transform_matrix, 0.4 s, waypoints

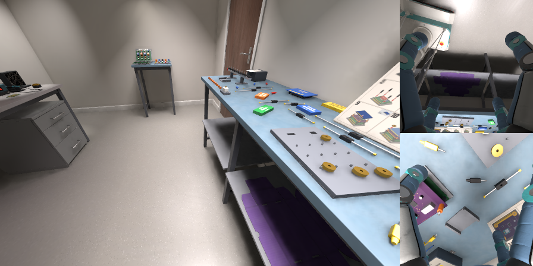R 275 -421 168, 1 -1 -100, 15 -99 1, 116, tips 0 -65 123, 95 0 110, 0 65 123, -96 0 108. L 289 458 200, 7 -23 -97, 49 86 -17, 117, tips 0 65 123, 65 0 123, 0 -65 123, -64 0 123. Base. Head 0 34. Camera 160 1 267, 83 0 -56, 0 -100 0
right matrix: 0.988 0.153 0.008 0.275 0.153 -0.988 -0.007 -0.421 0.007 0.009 -1.000 0.168; gripper: 0.116; thumb: 0.000 -0.065 0.123; index: 0.095 0.000 0.110; middle: 0.000 0.065 0.123; ring: -0.096 0.000 0.108
left matrix: -0.870 0.488 0.067 0.289 0.463 0.856 -0.230 0.458 -0.170 -0.169 -0.971 0.200; gripper: 0.117; thumb: 0.000 0.065 0.123; index: 0.065 0.000 0.123; middle: 0.000 -0.065 0.123; ring: -0.064 0.000 0.123
base: 0.000 0.000 0.000
head: 0.002 0.600

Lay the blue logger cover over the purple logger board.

right matrix: 0.988 0.152 0.004 0.279 0.152 -0.988 -0.007 -0.422 0.003 0.008 -1.000 0.166; index: 0.097 0.000 0.108; ring: -0.096 0.000 0.109
left matrix: -0.867 0.495 0.061 0.295 0.471 0.852 -0.229 0.458 -0.166 -0.170 -0.971 0.199; index: 0.065 0.000 0.124; middle: 0.000 -0.065 0.124; ring: -0.065 0.000 0.123
base: 0.065 0.000 0.019
